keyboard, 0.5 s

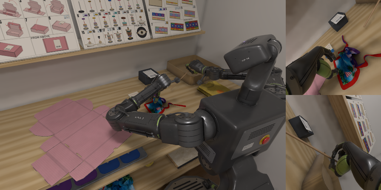R 349 576 1171, -14 63 77, -67 -63 39, 0, tips 20 36 107, 21 52 108, 7 45 63, -10 42 56, -22 42 51. L 80 644 886, -2 100 3, 43 4 -90, 29, tips 16 -25 123, 23 -69 124, 6 -70 124, -10 -40 65, -21 -39 59. Base. Camera 1466, 1 57 82, 100 -2 0

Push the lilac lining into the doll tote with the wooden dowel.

L> a3 f7 s1 k1 e1 l1 z11 thumb -2 16 3 index 1 -8 2 middle 0 -8 2 ring 0 0 3 little -1 0 2
